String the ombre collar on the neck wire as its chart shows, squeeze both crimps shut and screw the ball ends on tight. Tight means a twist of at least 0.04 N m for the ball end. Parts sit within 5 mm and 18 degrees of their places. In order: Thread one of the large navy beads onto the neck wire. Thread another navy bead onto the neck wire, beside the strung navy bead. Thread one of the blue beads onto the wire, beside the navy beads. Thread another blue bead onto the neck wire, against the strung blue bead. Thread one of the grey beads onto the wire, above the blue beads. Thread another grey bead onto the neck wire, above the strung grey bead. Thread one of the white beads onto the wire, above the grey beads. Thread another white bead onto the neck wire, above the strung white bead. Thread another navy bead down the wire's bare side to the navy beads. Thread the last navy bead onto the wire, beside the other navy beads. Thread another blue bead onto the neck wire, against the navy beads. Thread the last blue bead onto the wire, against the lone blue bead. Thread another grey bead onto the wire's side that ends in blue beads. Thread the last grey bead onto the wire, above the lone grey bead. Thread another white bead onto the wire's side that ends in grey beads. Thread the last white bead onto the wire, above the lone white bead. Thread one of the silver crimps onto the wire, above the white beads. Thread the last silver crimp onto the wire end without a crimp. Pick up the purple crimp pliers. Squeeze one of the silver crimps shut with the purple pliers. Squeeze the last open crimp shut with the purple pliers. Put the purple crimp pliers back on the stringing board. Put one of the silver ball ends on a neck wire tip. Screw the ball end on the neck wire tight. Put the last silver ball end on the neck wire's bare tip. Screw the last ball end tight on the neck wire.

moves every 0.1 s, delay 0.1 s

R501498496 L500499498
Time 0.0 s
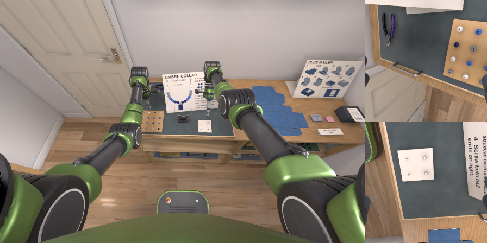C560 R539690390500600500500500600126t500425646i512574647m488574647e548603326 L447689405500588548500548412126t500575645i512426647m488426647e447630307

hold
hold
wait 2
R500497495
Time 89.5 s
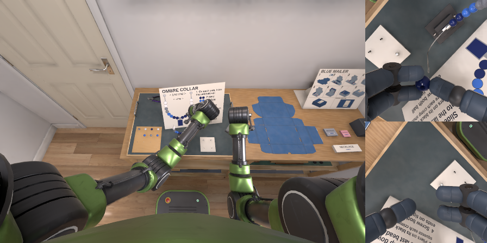C560 R571684344500600499433500426020t500481629i512518631m488518631e557654249 L518691356500600500433500575005t500511628i512489630m488490630e475644277

L496509501
L498508499
L499507499t500498500
L500506499t500499500i500501500m500501500
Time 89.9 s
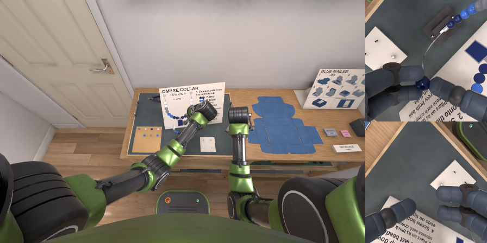C560 R571684344500600499433500426020t500481629i512518631m488518631e557654249 L516695357500600500433500575005t500511628i512489630m488490630e474644277

L500505499t500501500i500499500m500499500
Lt500502499i500498500m500498500
Lt500503500i500496500m500496500
Lt500504500i500496500m500495500
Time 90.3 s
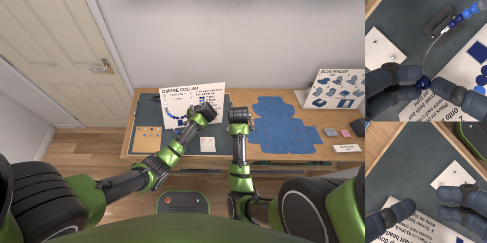C560 R571684344500600499433500426020t500481629i512518631m488518631e557654249 L517697357500600500433500575009t500514628i512488631m488488630e474644277

Lt500504501i500495500m500494500
Lt500504501i500496500m500496500
hold
L499495499
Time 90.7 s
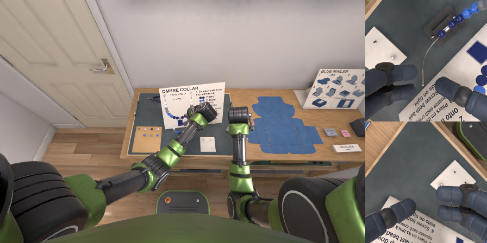C560 R571684344500600499433500426020t500481629i512518631m488518631e557654249 L517697357500600500433500575019t500518629i512483631m488482630e474644277

L499489499
L494482500
L487478501
L474480503
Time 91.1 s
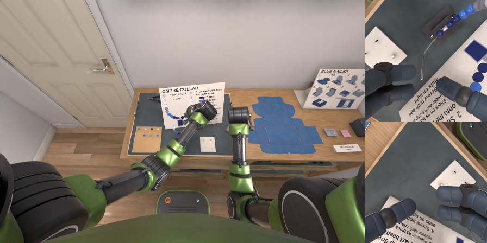C560 R571684344500600499433500426020t500481629i512518631m488518631e557654249 L516692357500600500433500575020t500519629i512482631m488482631e473644277

L462485506
L448492508
L440496510
L435502511
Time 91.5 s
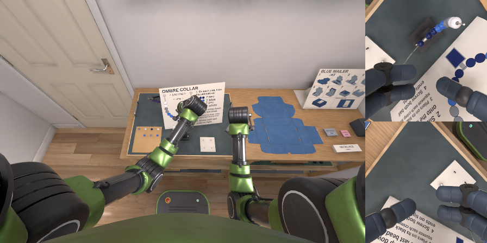C560 R571684344500600499433499426020t500481629i512518631m488518631e557654249 L501688360500600500433500575020t500519629i512482631m488482631e468647275

L434508511
L435515510
L437522510
L441528509
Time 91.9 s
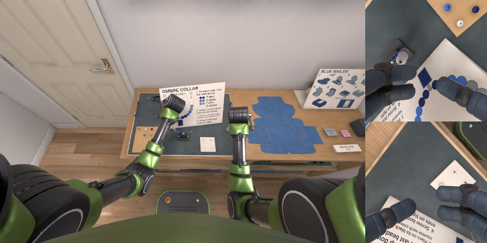C560 R571684344500600499433500426020t500481629i512518631m488518631e558654249 L478691364500600500433500575020t500519629i512482631m488482631e459649272

L444534509
L448541508
L453546507
L460550506
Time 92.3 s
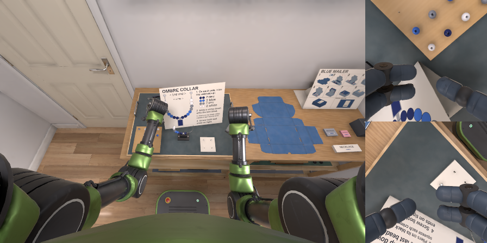C560 R571684344500600499433500426020t500481629i512518631m488518631e558654249 L458704367500600499433500575020t500519629i512482631m488482631e453651269

L468552505
L478548503
L488541501
L495527500
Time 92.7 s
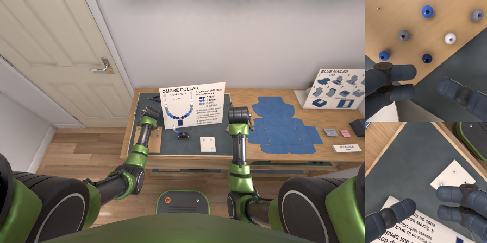C560 R571684344500600499433500426020t500481629i512518631m488518631e558654249 L447723369500600499433500575020t500519629i512482631m488482631e450650271

L498513499
hold
hold
hold
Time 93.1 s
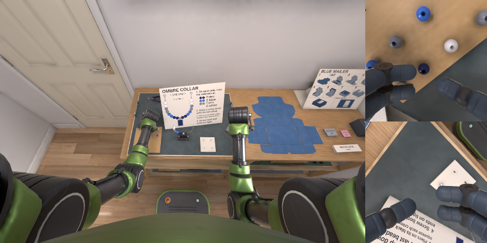C560 R571684344500600499433500426020t500481629i512518631m488518631e558654249 L446728369500600500433500575020t500519629i512482631m488482631e450650272

hold
hold
hold
L501499500
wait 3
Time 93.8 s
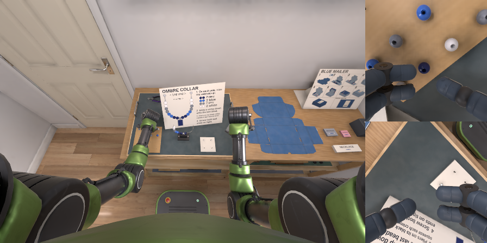C560 R571684344500600499433500426020t500481629i512518631m488518631e558654249 L446728369500600500433500575020t500519629i512482631m488482631e450650273

L500506499
L500513499
L499519498
L499521499
L499517498
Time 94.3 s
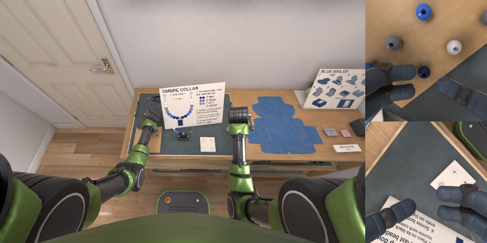C560 R571684344500600499433500426020t500481629i512518631m488518631e558654249 L446732369500600500433500575020t500519629i512482631m488482631e450650274

L500510499
hold
hold
Lt500501501
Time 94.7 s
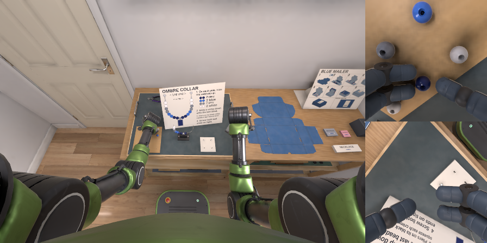C560 R571684344500600499433500426020t500481629i512518631m488518631e558654249 L446736369500600500433499575019t500518629i512482631m488482631e450649276

Lt500497501i500504500m500504500
Lt500496501i500505500m500505500
L500502498t500496501i500505500m500505500
Lt500496501i500505500m500505500
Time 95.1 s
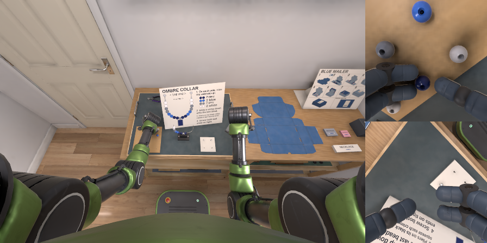C560 R571684344500600499433500426020t500481629i512518631m488518631e558654249 L446736370500600501433499575015t500516629i512485631m488485631e450649276

Lt500496501i500505500m500505500
Lt500496501i500501500m500502500
Lt500501500i500501499
Lt500498498i500503498m500502498
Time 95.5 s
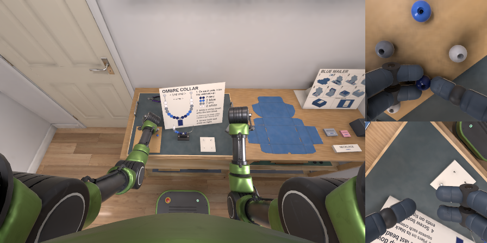C560 R571684344500600499433500426020t500481629i512518631m488518631e558654249 L446736370499600501433499575007t500512629i512488631m488489631e450649276

Lt500497497i500505497m500503497
Lt500496498m500503498
hold
Li500503499
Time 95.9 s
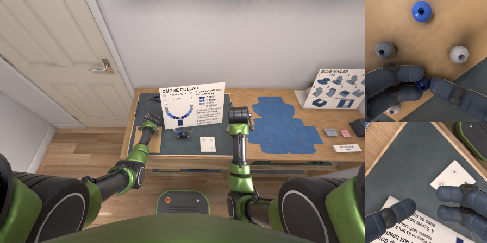C560 R571684344500600499433500426020t500481629i512518631m488518631e558654249 L446737369500600500433499575005t500512628i512489630m488490629e450649276

hold
hold
L500497498
L500492498
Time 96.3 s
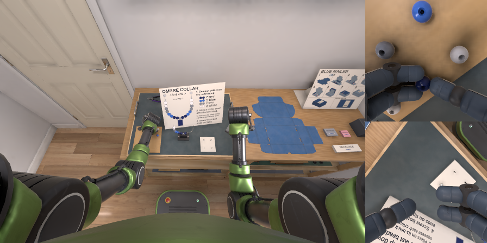C560 R571684344500600499433500426020t500481629i512518631m488518631e558654249 L446737369500600500433499575005t500512628i512489630m488490630e450649276

L500484499
L501477499
L504466498
L509457497
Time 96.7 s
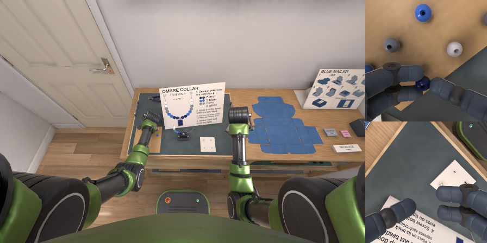C560 R571684344500600499433500426020t500481629i512518631m488518631e558654249 L446731369500600500433500575005t500512628i512489630m488490630e450650273

L516449496
L524447495
L532448493
L538450493
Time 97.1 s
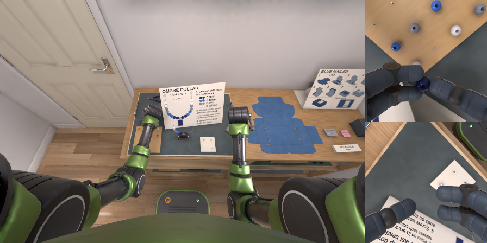C560 R571684344500600499433500426020t500481629i512518631m488518631e558654249 L453713368500600501433499575005t500512628i512489630m488490630e451651269

L543454491
L547458491
L551464490
L554469489
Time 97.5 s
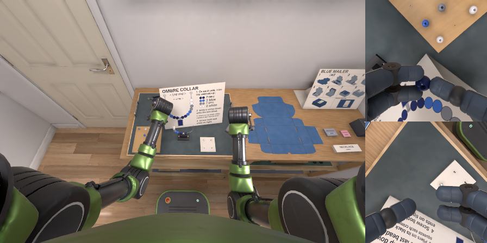C560 R571684344500600499433500426020t500481629i512518631m488518631e558654249 L468696365499600501433499575005t500512628i512489630m488490630e454651269

L557476488
L559481488
L561488488
L561494488
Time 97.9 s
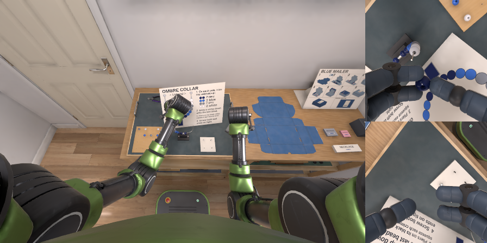C560 R571684344500600499433500426020t500481629i512518631m488518631e558654249 L489688361499600501433499575005t500512628i512489630m488490630e461649272

L559501488i500504498
L556505488
L547507490
L536508491
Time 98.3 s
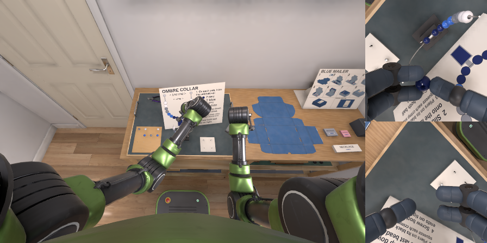C560 R571684344500600499433500426020t500481629i512518631m488518631e557654249 L511689358499600500433499575005t500512628i512489630m488490630e470646276

L521505495
hold
hold
hold
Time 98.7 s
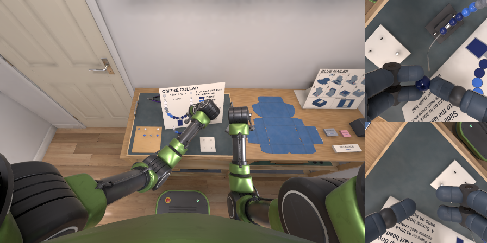C560 R571684344500600499433500426020t500481629i512518631m488518631e557654249 L518690356499600500433499575005t500512628i512489630m488490630e475644277

hold
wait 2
L498499498
hold
hold
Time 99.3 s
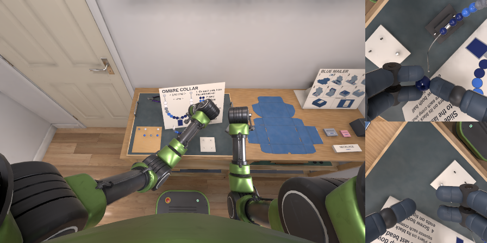C560 R571684344500600499433500426020t500481629i512518631m488518631e557654249 L518690356500600500433500575005t500512628i512489630m488490630e475644277

hold
L496504501
L494508502
L494510502
L497509501
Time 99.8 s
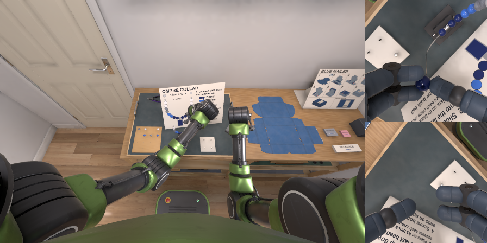C560 R571684344500600499433500426020t500481629i512518631m488518631e557654249 L517692357500600500433500575005t500512628i512489630m488490630e474644277

L499509499
L499508499i500503498m500502500
L500506499t500499500i500501500m500501500
L499504499t500501500i500499500m500499500
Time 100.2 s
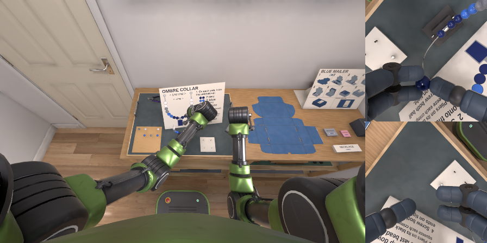C560 R571684344500600499433500426020t500481629i512518631m488518631e557654249 L516695357500600500433500575005t500512628i512489630m488490630e474644277

L499502499t500502500i500498500m500498500
Lt500503500i500497500m500496500
Lt500504500i500496500m500495500
Lt500505501i500494500m500494500
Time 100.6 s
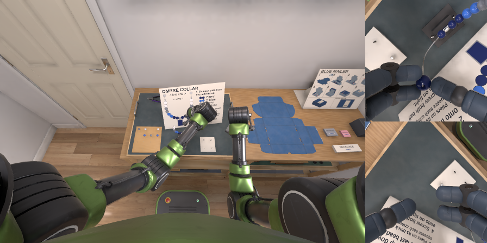C560 R571684344500600499433500426020t500481629i512518631m488518631e557654249 L516697357500600500433500575010t500514628i512487631m488487630e474644277

Li500496500m500496500
hold
L500495499
L499489499
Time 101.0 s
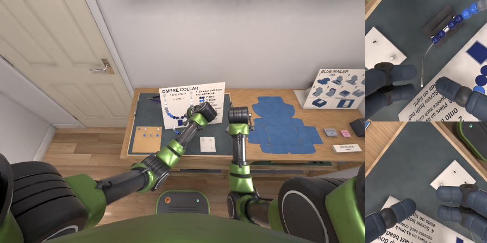C560 R571684344500600499433500426020t500481629i512518631m488518631e557654249 L516697357500600500433500575019t500518629i512482631m488482630e474644277

L495482499
L489479499
L477480499
L465486499t500501500
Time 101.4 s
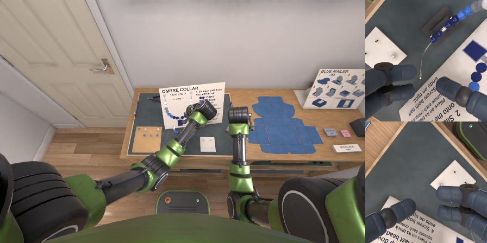C560 R571684344500600499433500426020t500481629i512518631m488518631e557654249 L515691357500600500433500575019t500519629i512482631m488482630e473645276

L452491499
L443495500
L439499500
L438505500
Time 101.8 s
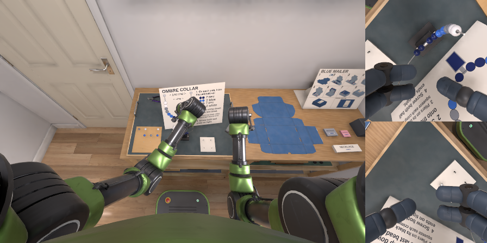C560 R571684344500600499433499426020t500481629i512518631m488518631e557654249 L500687357500600500433500575020t500519629i512482631m488482630e465648272

L439512499
L441519499
L446528499
L451537499
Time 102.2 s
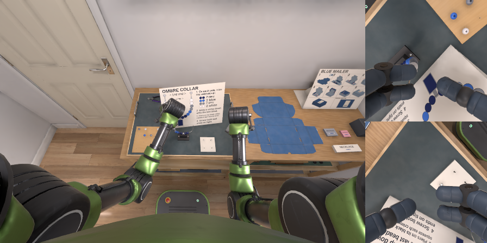C560 R571684344500600499433500426020t500481629i512518631m488518631e558654249 L478691357500600500433500575020t500520629i512482631m488482630e456651266

L459545499
L467550500
L475553499
L483553499
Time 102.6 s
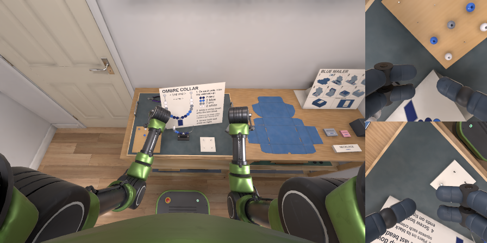C560 R571684344500600499433500426020t500481629i512518631m488518631e558654249 L462707357500600500433500575020t500520629i512482631m488482630e452653261

L490548498
L495540499
L497525499
L499512499
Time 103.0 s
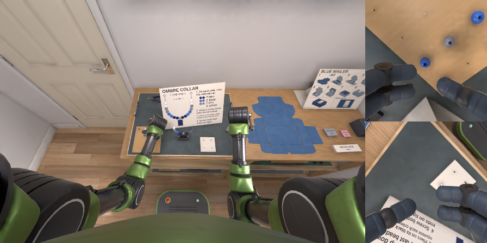C560 R571684344500600499433500426020t500481629i512518631m488518631e558654249 L457725357500600500433500575020t500520629i512482631m488482630e451653261

hold
hold
L500499499
hold
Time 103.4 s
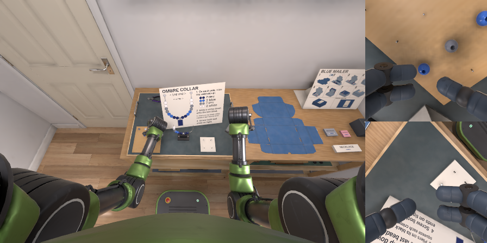C560 R571684344500600499433500426020t500481629i512518631m488518631e558654249 L457728357500600500433500575020t500520629i512482631m488482630e451653261

hold
hold
L501499500
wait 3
L499506499
